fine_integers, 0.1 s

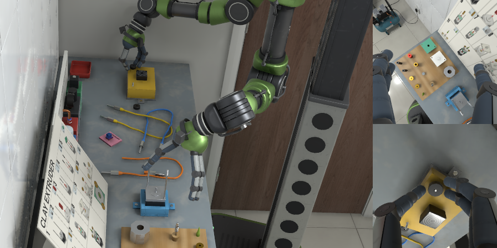R 569 -224 64, -2 -3 -100, -56 -83 4, 29, tips 0 -24 145, 12 22 146, -12 22 146. L 249 583 285, 23 51 -83, 91 -42 0, 126, tips 0 75 145, 12 -74 147, -12 -74 147. Base. Camera 91 1661 1281, 10 -79 -60, -97 -21 12
56939,-22374,6359,29707,-9106,-225,2903,0,-2367,14523,1151,2246,14650,-1151,2247,14644,24857,58330,28452,-23070,-14723,-7026,12610,0,7517,14544,1152,-7408,14653,-1151,-7408,14653,0,0,0

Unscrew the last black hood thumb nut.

56910,-22330,6481,29762,-8984,-49,2067,0,-2008,14521,1151,1786,14651,-1152,1789,14645,24852,58324,28455,-23069,-14725,-7034,12610,0,7519,14542,1152,-7410,14652,-1151,-7410,14652,12,-3,1
